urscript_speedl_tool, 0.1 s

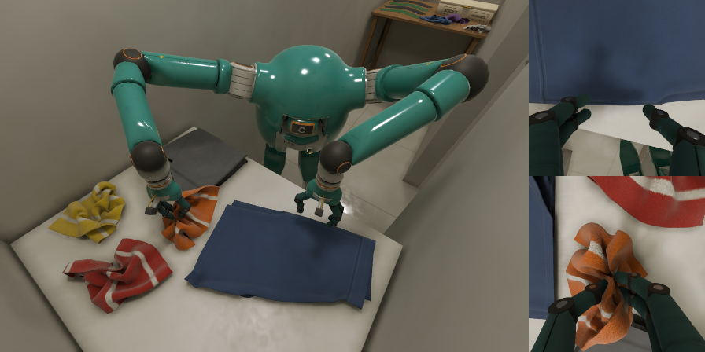R -256 627 386, -1 100 -1, -99 -1 12, 6, tips 0 -18 146, 12 5 147, -12 4 147. L 162 602 371, -1 100 0, -92 -1 39, 72, tips 0 45 146, 12 -44 147, -12 -44 147. Base. Camera 1490, 2 76 65, 100 -2 0

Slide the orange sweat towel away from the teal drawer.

speedl(in_tool([0.020, 0.006, -0.111, 0.00, 0.00, 0.00]), a=5) # right
rq_move(255) # right
set_thumb([0.000, 0.000, 0.000]) # right
set_index([0.000, 0.000, 0.000]) # right
set_middle([0.000, 0.000, 0.000]) # right
speedl(in_tool([0.000, 0.000, 0.000, 0.00, 0.00, 0.00]), a=5) # left
rq_move(109) # left
set_thumb([0.000, 0.000, 0.000]) # left
set_index([0.000, 0.000, 0.000]) # left
set_middle([0.000, 0.000, 0.000]) # left
set_base([0.000, 0.000, 0.00])
